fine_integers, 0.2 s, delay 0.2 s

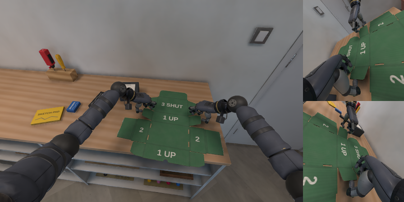R 628 -146 33, 6 10 -99, 50 86 11, 27, tips 16 18 106, 16 76 108, 6 43 74, -10 40 66, -21 39 60. L 630 138 32, 7 -9 -99, -49 87 -11, 27, tips 16 -19 106, 16 -77 108, 6 -44 74, -10 -40 66, -21 -39 60. Base. Camera 127 15 622, 70 13 -70, 18 -98 0
62788,-14628,3296,8145,29943,1701,2663,1598,1836,10595,1641,7649,10765,589,4348,7419,-969,4018,6607,-2128,3921,5972,62956,13776,3247,-7882,29957,-1653,2653,1587,-1850,10596,1640,-7650,10765,615,-4357,7426,-976,-4016,6640,-2143,-3910,5991,0,0,0

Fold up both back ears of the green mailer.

62956,-12827,3991,8178,29978,1818,2495,1991,1937,10495,1641,7664,10770,589,4418,7427,-953,4030,6653,-2105,3945,6001,63106,11738,3942,-7939,29994,-1767,2596,2096,-1818,10509,1641,-7664,10770,616,-4337,7478,-982,-4001,6682,-2121,-3908,6047,7,0,3
